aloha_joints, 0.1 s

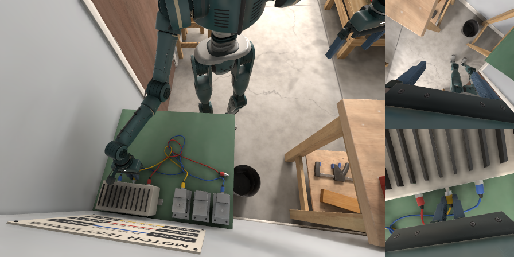R joints 37 24 31 55 4 -81 -20, 530 -571 48, 30 -10 -95, -32 -95 0, 15. L joints -24 126 38 115 123 -84 43, 374 283 371, 0 0 -100, 0 -100 0, 110. Torso joints 508. Base. Camera 718 -259 838, -41 0 -91, 22 97 -10
[-0.423, 2.193, 0.664, 2.015, 2.141, -1.462, 0.745, 1.00, 0.652, 0.418, 0.539, 0.959, 0.078, -1.412, -0.346, 0.13, 0.508, 0.000, 0.000, 0.000]

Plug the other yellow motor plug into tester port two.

[-0.427, 2.198, 0.666, 2.011, 2.143, -1.461, 0.745, 1.00, 0.697, 0.432, 0.524, 0.885, 0.068, -1.378, -0.346, 0.00, 0.508, 0.000, 0.000, 0.000]
